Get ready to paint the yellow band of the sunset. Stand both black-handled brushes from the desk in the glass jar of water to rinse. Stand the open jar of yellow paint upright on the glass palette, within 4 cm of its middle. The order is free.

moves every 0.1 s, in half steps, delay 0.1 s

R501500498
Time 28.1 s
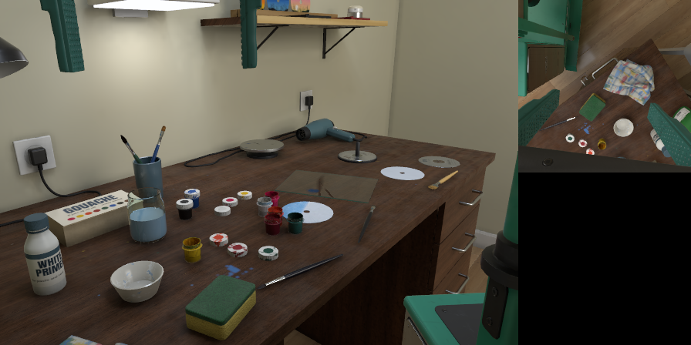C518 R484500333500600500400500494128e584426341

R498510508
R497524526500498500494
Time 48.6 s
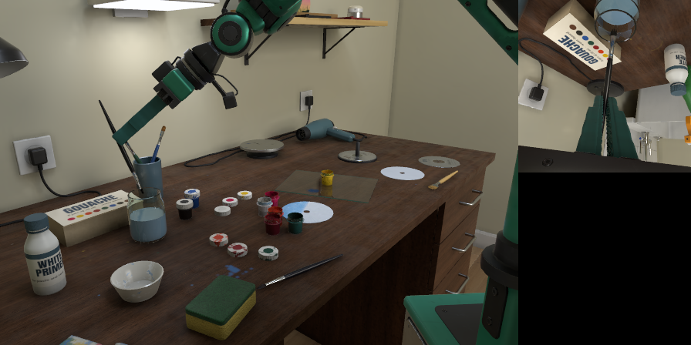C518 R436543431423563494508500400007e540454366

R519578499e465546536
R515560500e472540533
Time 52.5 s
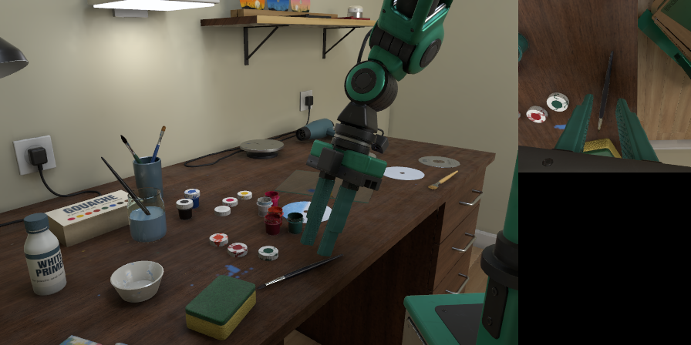C518 R525581401468593480555501417034e554440353

R501532496
R501518498500500500500
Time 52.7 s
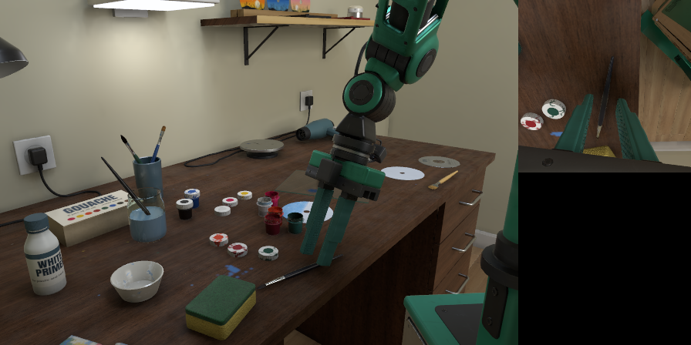C518 R525586401468593479555500417034e548445356

hold
hold
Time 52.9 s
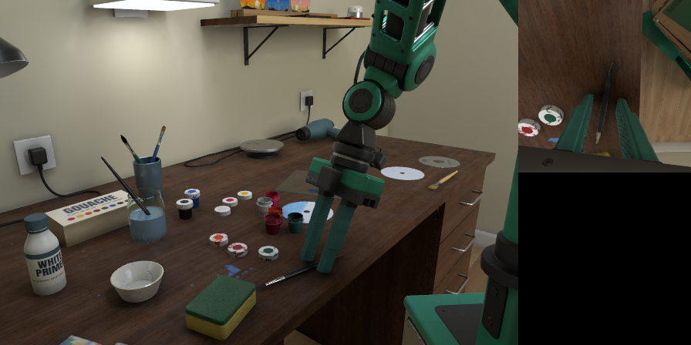C518 R525588401468593479556500417034e547446356

R499498498500500500466
hold
hold
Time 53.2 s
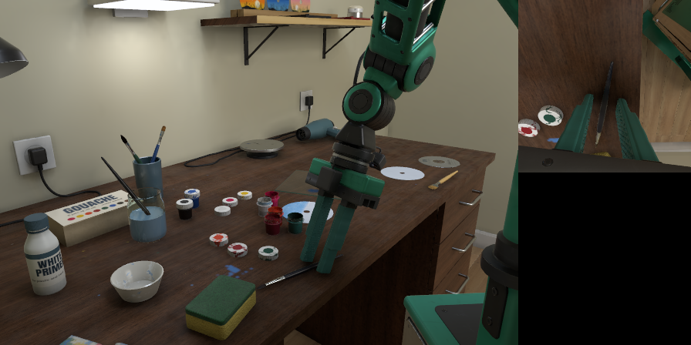C518 R525588401468593479556500417034e547446356

hold
hold
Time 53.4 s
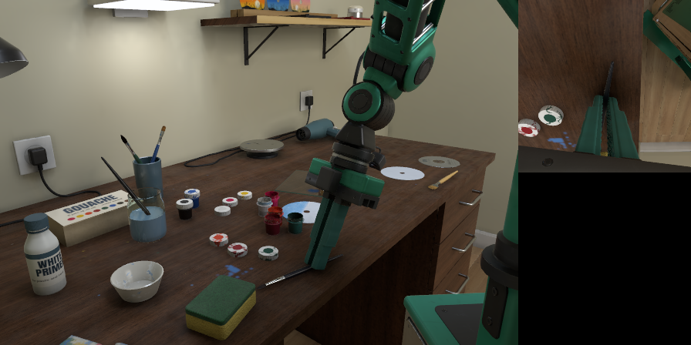C518 R524588401468593479556500417007e547446356

hold
hold
Re503502534
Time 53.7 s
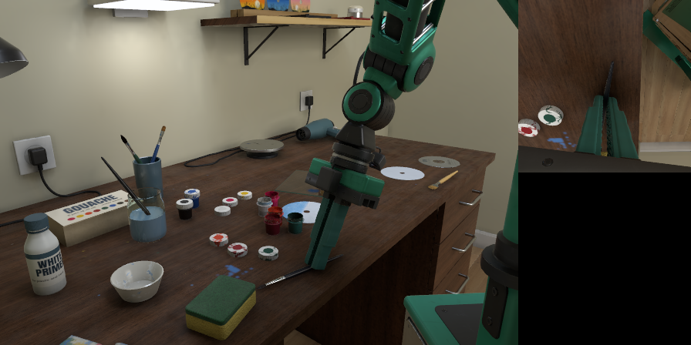C518 R525588401468593479556500417007e547446356

Re522488546
Re531482551
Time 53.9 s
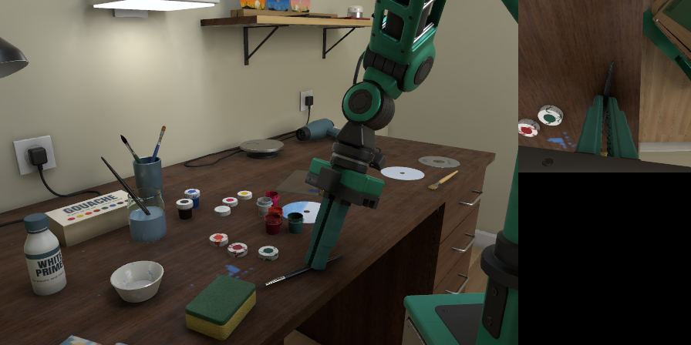C518 R525588401468592479556500417007e548445357

Re531484551
Re527488550
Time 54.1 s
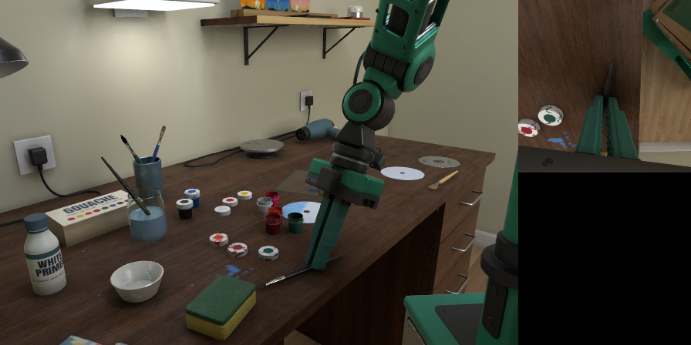C518 R525588401468593479556500417007e554441360

Re525492549
Re525494551
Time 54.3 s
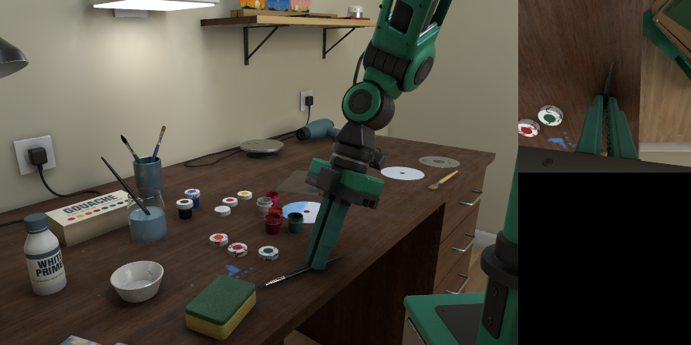C518 R525588401469593479556500417007e558439363

Re523496548
Re522498548
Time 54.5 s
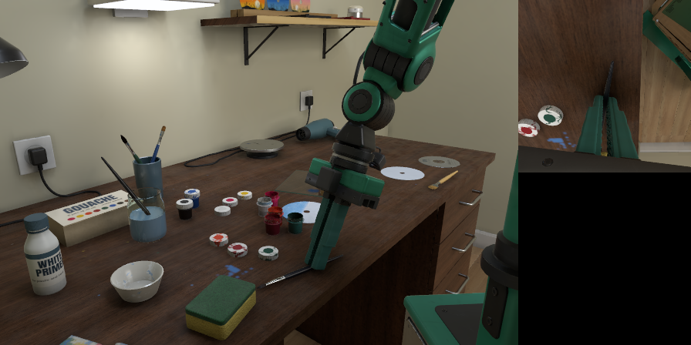C518 R525588401469593479556500417007e563436366

Re518500547
Re518502547
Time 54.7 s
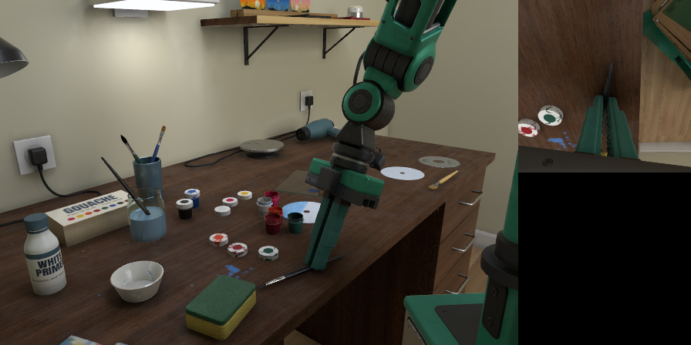C518 R525588401469593479556500417007e567435370

Re516502544
Re514504544
